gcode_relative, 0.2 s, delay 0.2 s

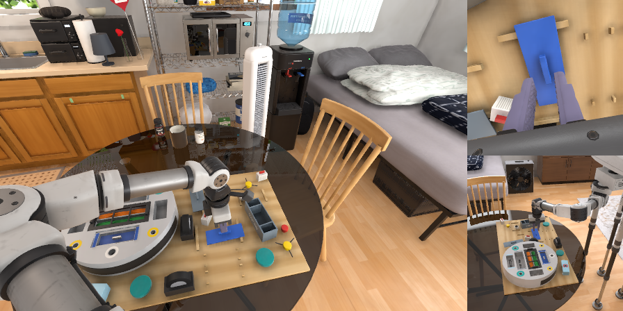R 638 -152 68, -1 -7 -100, -99 17 0, 22. Base. Camera 250 -32 655, 73 -30 -61, -37 -93 0

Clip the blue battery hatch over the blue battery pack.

G91 G1 X-0.4 Y-1.1 Z-11.1 A-0.4 B0.2 C0.0 S22.2
